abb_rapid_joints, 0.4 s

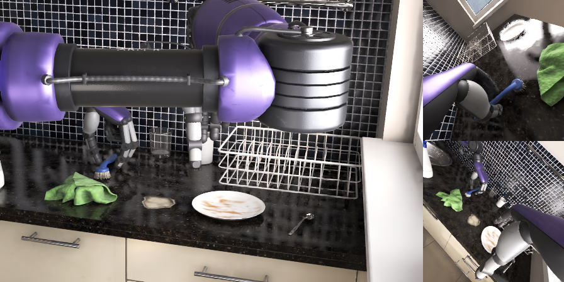R joints 94 36 -86 113 -100 58 -160, 666 -31 225, 1 0 -100, 50 87 0, 168, tips 26 -19 216, 37 182 218, 7 183 219, -22 184 213, -49 181 180. L joints 46 78 -57 112 79 -45 -2, 667 515 30, 0 0 -100, -83 56 0, 39, tips 27 -48 217, 41 -114 219, 11 -112 219, -17 -70 116, -37 -68 104. Torso joints 507. Camera -13 -1170 614, 52 81 -27, 85 -53 4
T_ROB_R: MoveAbsJ [93.5,35.6,-86.3,112.7,-100.0,58.4,-159.6], vmax, fine, tool0;
T_ROB_R: g_MoveTo 168.0;
T_ROB_R: Set_thumb [26.3,-18.5,216.2];
T_ROB_R: Set_index [36.8,182.4,218.3];
T_ROB_R: Set_middle [7.0,183.1,219.3];
T_ROB_R: Set_ring [-21.9,183.8,212.8];
T_ROB_R: Set_little [-49.1,180.8,180.0];
T_ROB_L: MoveAbsJ [46.1,77.9,-56.5,112.3,78.7,-45.1,-2.2], vmax, fine, tool0;
T_ROB_L: g_MoveTo 38.9;
T_ROB_L: Set_thumb [26.7,-47.8,217.3];
T_ROB_L: Set_index [41.2,-114.1,219.0];
T_ROB_L: Set_middle [10.7,-111.7,219.3];
T_ROB_L: Set_ring [-17.1,-70.2,115.9];
T_ROB_L: Set_little [-37.3,-68.5,104.4];
Set_torso [506.6];

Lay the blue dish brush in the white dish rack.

T_ROB_R: Set_thumb [26.1,-18.5,216.2];
T_ROB_R: Set_index [36.9,182.3,218.3];
T_ROB_R: Set_middle [6.9,183.1,219.3];
T_ROB_R: Set_ring [-22.0,183.8,212.8];
T_ROB_R: Set_little [-49.1,180.7,180.1];
T_ROB_L: g_MoveTo 27.3;
T_ROB_L: Set_thumb [26.2,-53.9,217.3];
T_ROB_L: Set_index [41.2,-108.9,219.0];
T_ROB_L: Set_middle [10.7,-103.4,219.3];
T_ROB_L: Set_ring [-17.2,-71.0,115.5];
T_ROB_L: Set_little [-36.9,-68.5,104.5];
